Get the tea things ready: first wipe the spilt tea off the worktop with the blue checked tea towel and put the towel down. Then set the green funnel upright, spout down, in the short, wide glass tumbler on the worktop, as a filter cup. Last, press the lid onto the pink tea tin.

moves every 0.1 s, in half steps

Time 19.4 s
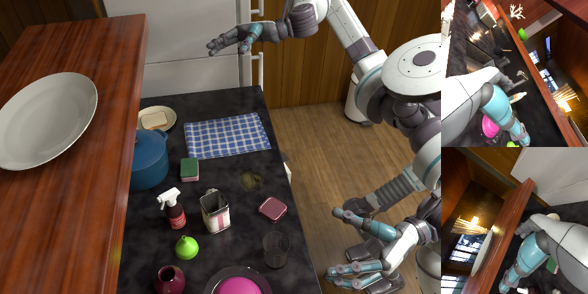C544 R495635496431510429433528569119t521486652i530630654m506630655e591641618 L549679355405503530529486595119t521513652i530370654m506370654e644778335

hold
R498508502502500498500t500503501i500497501m500496500
R496518504506498497500t500507501i500493501m500493500
R491538507513494493500t500510501i500490501m500490500
R485562513519492490500t500506500i500496500m500495500
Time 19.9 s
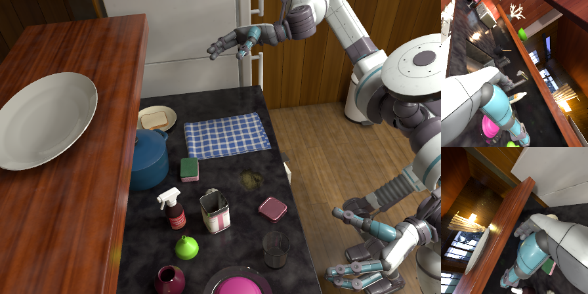C544 R494641497433517428432525569105t522495653i530620655m506621654e591642619 L549679354405503530529486595119t521513652i530370654m506370654e644778335

R478584518523490488500t500504500i500497500m500495500
R474598521527488487500t500504501i500498500m500498500
R471604525532486485500t500510501i500493500m500496500e488538521
R471604525531486487500t500500499i500499500m500499500e486540519
R471604527529486489500t500502500i500499500m500498500
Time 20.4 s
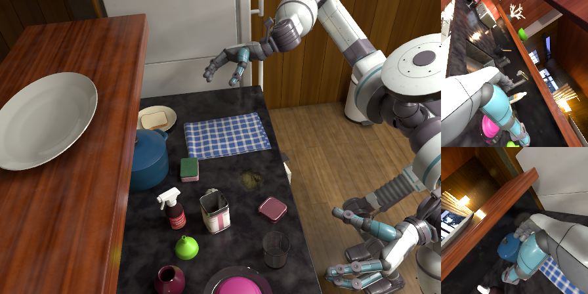C544 R487668503445543428427516566095t522501653i530616655m506618654e588651624 L549679355405503530529486595119t521513652i530370654m506370654e644778335

R471604527527486489500t500495500i500503500m500501500
R471602529527488491500t500497500
R471602531527488493500
R471602531527488493500
R469602533527488495500e483528506
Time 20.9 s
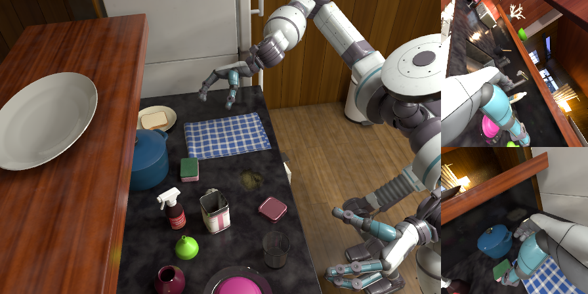C544 R480695511457563435420506560100t521498653i530618655m506618654e586658627 L549679355405503530529486595119t521513652i530370654m506370654e644778334

R469604533527490495500e481526504
R471604533524490496500e482526502
R473604531524490498500e482524500
R473604531524490498500e480522498
R475598528522492498500e478520496
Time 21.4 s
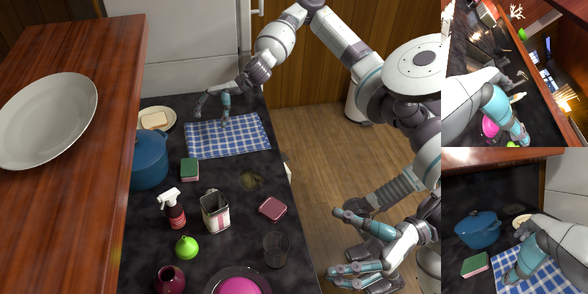C544 R473723519464577447415496552100t521498653i530618655m506618654e581665628 L549679355405503530529486595119t521513652i530370654m506370654e644778335

R479590524520492500500
R486572517516494502500
R493548507510496501500
R498524502506500501500
hold
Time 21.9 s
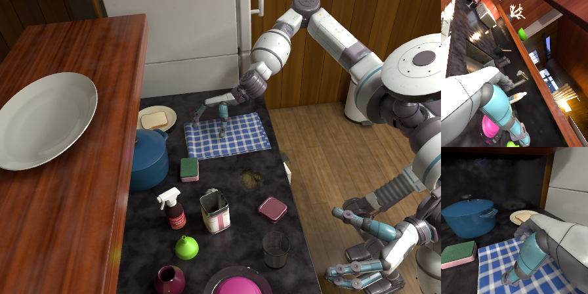C544 R470737523466582454413490548100t521498653i530618655m506618654e577668626 L549679355405503530529486595119t521513652i530370654m506370654e644778335

R500500500
hold
hold
R500508500
R500518500498500498500
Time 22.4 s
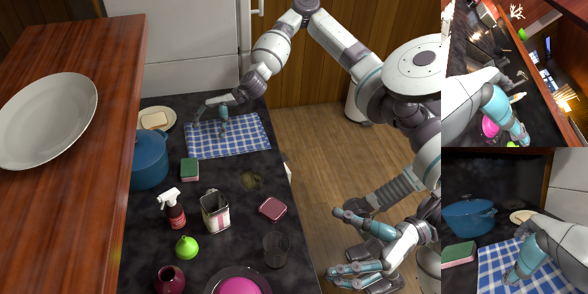C544 R470738523466582454413490548100t521498653i530618655m506618654e576668626 L549679354405503530529486595119t521513652i530370654m506370654e644778335

R500530500
R500536500
R500536500
R500528500
R500518500
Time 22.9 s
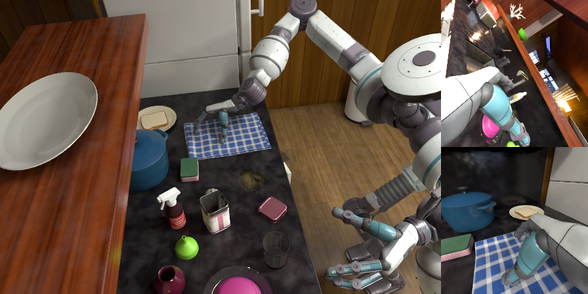C544 R470746523466582454413491548100t522498653i530618655m506618654e574670626 L549679355405503530529486595119t521513652i530370654m506370654e644778335

R500508500
hold
hold
R500504498500500500500t498499500
hold
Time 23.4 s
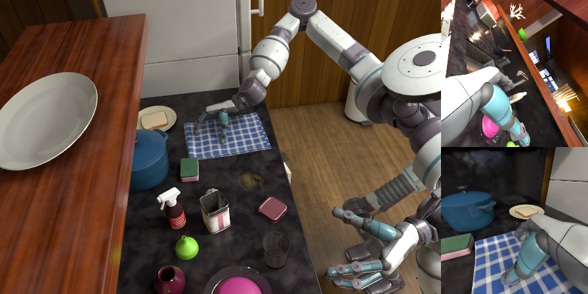C544 R470746523467582453413492548100t523498654i530618655m506619654e574671626 L549679355405503530529486595119t521513652i530370654m506370654e644778335

R500510500
R500512500t498501499m500498500
R500512500502500500500t498500500m499500500
R498512498t498512501i500493501m499495500
R498512498504500500500t499526501i500483501m499489500
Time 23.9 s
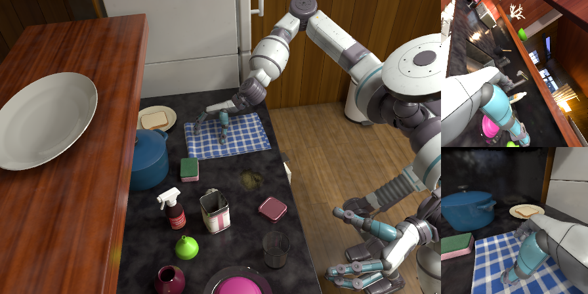C544 R471746522467582453413492548093t524502654i530614656m506618654e574671626 L549678354405503530529486595119t521513652i530370654m506370654e644778335

Rt500538499i500477501m500485500
R498512500504502500500t499533497i500481499m500486500
Rt499527493i500482496m499482498
R498510498502500498500t499519494i500481495m499476498
R500510498502500498500t499508497i500489497
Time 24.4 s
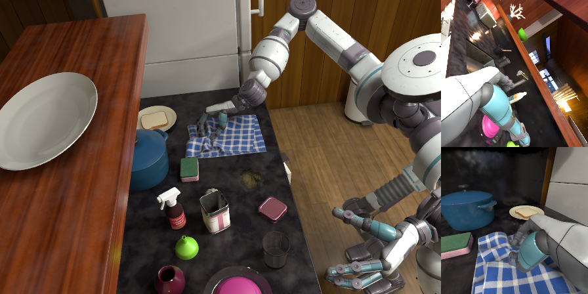C544 R470746523466583456413489548020t524547648i530580652m507594652e573670625 L549678355405503530529486595119t521513652i530370654m506370654e644778335

R502510498502500498500t499493502i500502501m499492501
Rt498484504i500508502
R500510500502500496500t498476504i500514502m499505502
Rt499487502i500506501m499500502
Rt499487501i500505501m498503502
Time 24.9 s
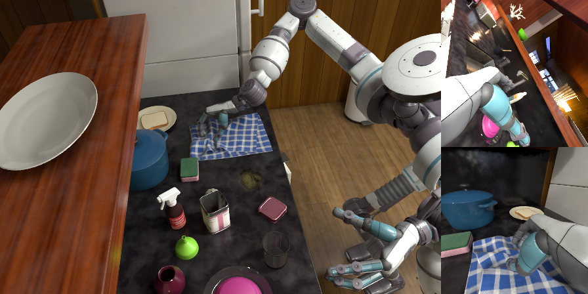C544 R470746523466584458413488548042t523529652i530591654m507591653e573669624 L549678354405503530529486595119t521513652i530370654m506370654e644778335

R500510500502502498500t498491501i500501500m498502502
Rt498488501i500503500m498506502
R500512500502500498500t497493501i500499500m499503502
R498512500502500500500i500499500
R498512500t497500500m500499500
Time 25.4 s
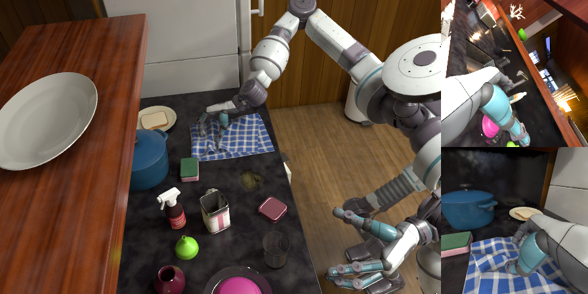C544 R470746522465585460413487548049t523523653i530592654m506592655e572668623 L549678354405503530529486595119t521513652i530370654m506370654e644778335

R498512500504500500500t498503500i500497500m500497500
R498510500t499512498i500493499m500495498
R498510500504502500500t500524495i500486498m500491498
R498508500504502502500t501534490i500479495m500487497
R500506500504500502500t501527491i500482495m500488497
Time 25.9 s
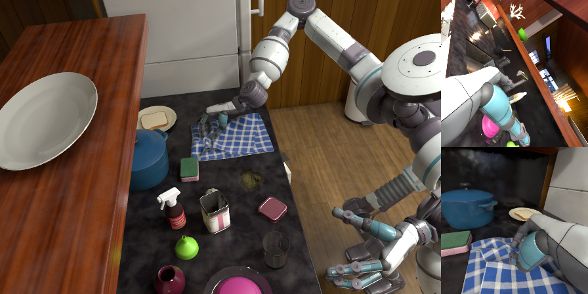C544 R470746522464585462413484548005t524552647i530573651m506582652e571667622 L549679354405503530529486595119t521513652i530370654m506370654e644778335

R502504498504500502500t501517494i500487496m500489497
R502502498504500502500t500510497i499491497m500491499
R502502498506502503500t500511497i499489497
R502502500506502505500t501512496i499487496m500493499
R502502498506500505500t501513496i500485496m500493499
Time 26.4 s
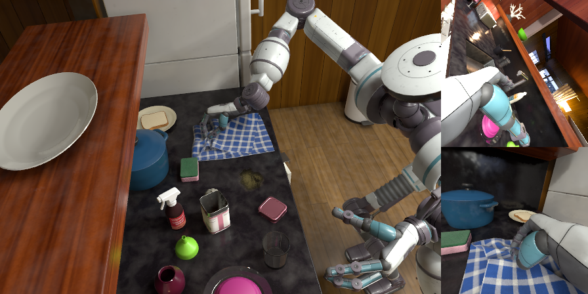C544 R470746522461586466414479547000t524555647i529573652m506574652e570666620 L549679354405503530529486595119t521513652i530370654m506370654e644778335

R500502498506500505500t501514495i500484495m500492498
R500502498505500507500t501515494i500483494m501492498
R500504498505500507500t502518492i500481493m501491497
R502502500505500507500m501491497
R500500498t502519492m500491497
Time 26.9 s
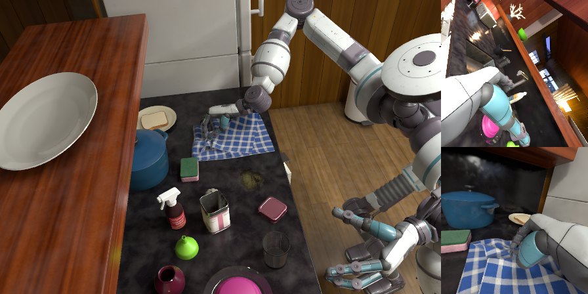C544 R470746522456585471416473546000t524554649i530572653m506571653e569666619 L549679354405503530529486595119t521513652i530370654m506370654e644778335

R500498498502502500500i499481492
R500496500t501520491i499480492m500491496
R500496500t501521491m501491496
Rm501491496
R500498500
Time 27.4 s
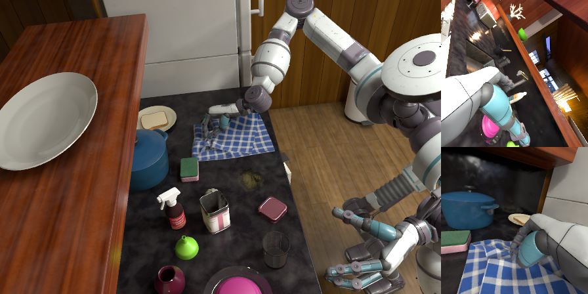C544 R470746522456585471416473547000t523554649i529572654m506570653e569665618 L549679355405503530529486595119t521513652i530370654m506370654e644778335

Ri500479491m501490496
hold
Rt502522490
hold
R500498500i502478491
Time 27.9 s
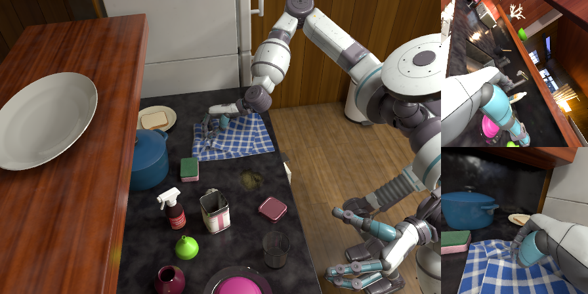C544 R470745522456585471416473547000t523554649i528572654m506570654e569665618 L549679355405503530529486595119t521513652i530370654m506370654e644778335

R500486500
R500466500
R502438500m500491496e523482510
R504412498500498500500m500491496
R513396493500496498500
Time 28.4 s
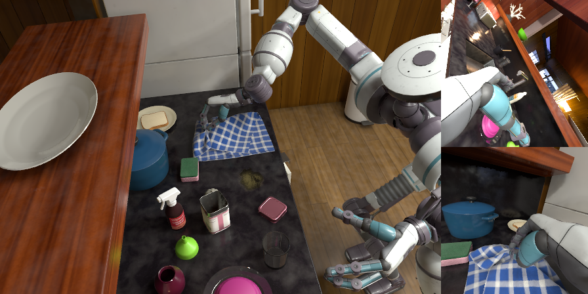C544 R471731522457585471415473546000t525554650i532571654m506568653e573661620 L549679355405503530529486595119t521513652i530370654m506370654e644778335

R524390486498492498500
R540394478494488495500
R555406471492486495500e546486523
R568424463491482493500
R579440456491478491500
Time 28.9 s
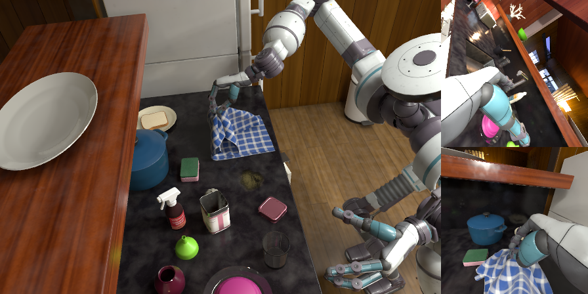C544 R485707514465585461409479537000t525555650i532571654m506566653e585655625 L549679355405503530529486595119t521513652i530370654m506370654e644778335

R585456452489474491500
R592466449487472491500
R587478453487474489500
R579482458489478491500
R558488468493482493500
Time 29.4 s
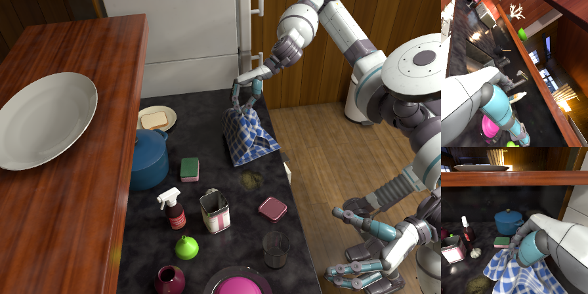C544 R507700502480583447402488518000t525555649i532571654m506566653e593657630 L549679355405503530529486595119t521513652i530370654m506370654e644778335

R536494480494488495500
R515500489
hold
R498500500
hold
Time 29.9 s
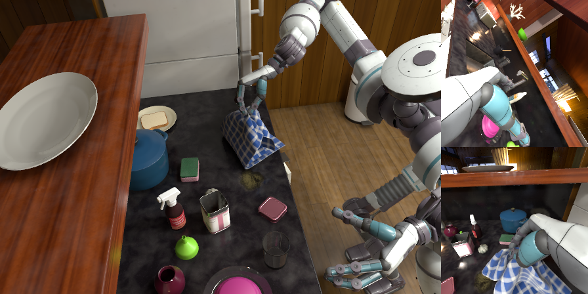C544 R510699500484582445402490515000t525555649i532571654m506566653e594658631 L549679355405503530529486595119t521513652i530370654m506370654e644778335

hold
hold
hold
R500500500
hold
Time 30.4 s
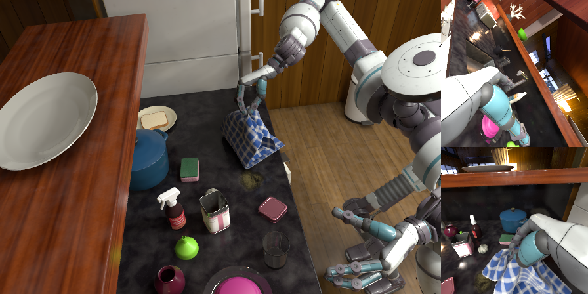C544 R510699500484582445402490515000t525555649i532571654m506566653e594658631 L549679355405503530529486595119t521513652i530370654m506370654e644778335

hold
R501510492
R504524482
R506550462e468488477
R509570449
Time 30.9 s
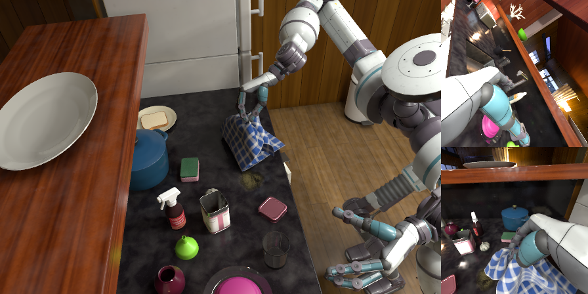C544 R511706495484582445402490515000t525555649i532571654m506566652e591656629 L549678355405503529529486595119t521513652i530370654m506370654e644778335

R510584437500498500500
R513588433t501523490
R513592431
R513594433i497478491m500493496
R511592435t501523489m500492496
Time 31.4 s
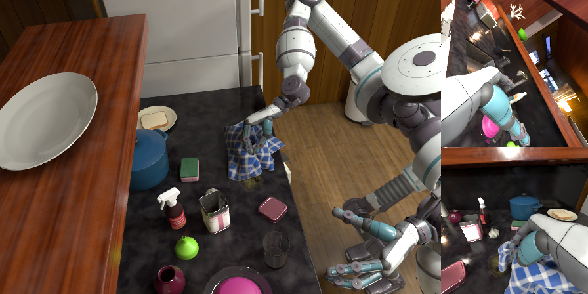C544 R514730478484582446401490514000t524555650i532572654m505566652e572651612 L549679355404504529529486595119t521513652i530370654m506370654e644778334

R510588439i497477491
R512580443498498500500
R512568445e426532434
R509542435t502524489i499476490e428538434
R502518424500500500500e430544435
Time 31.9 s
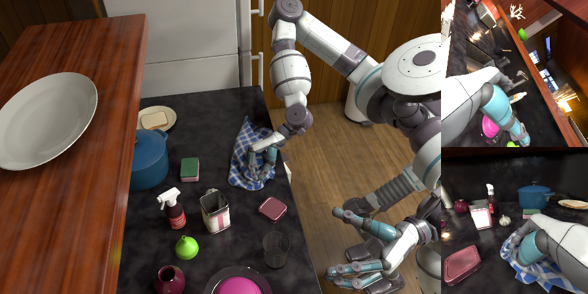C544 R517746462484582445401490513000t524555650i533571655m505565652e552657594 L549678355404504529529486595119t521513652i530370654m506370654e644778335

R475504431e445546450
R450502457m501493497e468532475
R445500510t501525488e502522522
R456500558m501494498e530520565
R483500585e545524591
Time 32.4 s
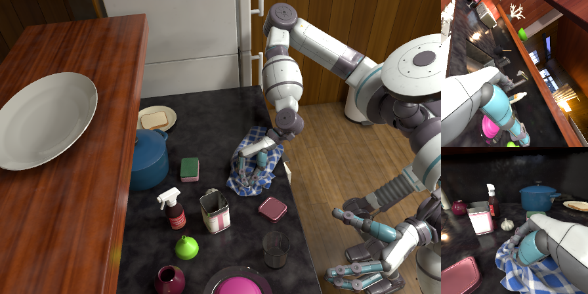C544 R507746461484582445401490513000t525555650i535570655m506563652e547664592 L549679354405503530529486595119t521513652i530370654m506370654e644778335

R512500582e549522587 L500498504
R542500542e529510549
R557500494m501493497
R546502446 L500502496
R518502421
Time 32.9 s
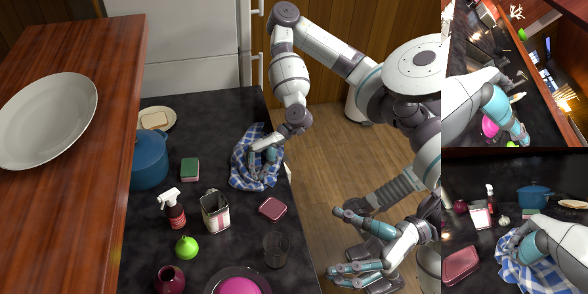C544 R517746462484582445401490514000t525555650i535570655m506563652e550665598 L549678355405503530529486595119t521513652i530370654m506370654e644778334

R479502428
R453500451t500522490i494479491m500494497e468516459
R445502505t500525488i494477490m501493496e492546523 L498500502
R454502554e521548570
R484500583e545532593 L499498506
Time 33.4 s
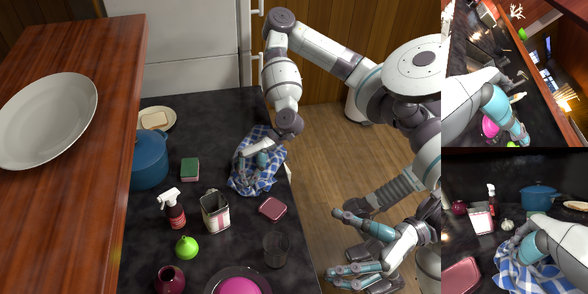C544 R507746461485582445401490513000t525555651i534570655m507564652e546668593 L549679354405503530529486595119t521513652i530370654m506370654e644778335

R514500578m500493497e548526585
R537500534 L502498498
R542500482
R529502437t500523490i494479491m500494497
R510502425t499517493i495483493m500496498 L498504496
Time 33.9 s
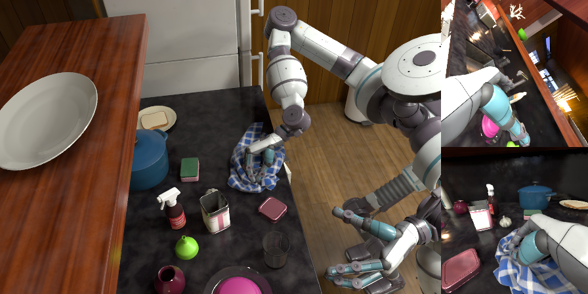C544 R514746460484582445401490513000t524555651i531571655m505563652e548669597 L549678355405503530529486595119t521513652i530370654m506370654e644778334

R487502454t499511496i497487495m501498499
R472502501t500512496i499485495e498510502 L500500502
R473502550t500515494i498483494m501497499e525524555
R482500581t500518492i498480492m500495498e548528587
R491500594t501522490i498478491m500494497e562530601
